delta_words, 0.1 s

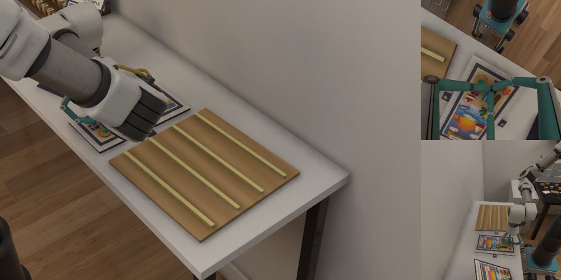R -271 914 1116, 0 100 -1, -64 1 77, 5, tips 0 -8 167, 8 4 167, -9 4 168. Base. Camera 925, 0 65 76, 100 0 0

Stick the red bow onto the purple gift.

R left 5 down 1 away 4 tipaway 0 close 2t500500500i498500499m502500499 B500500500
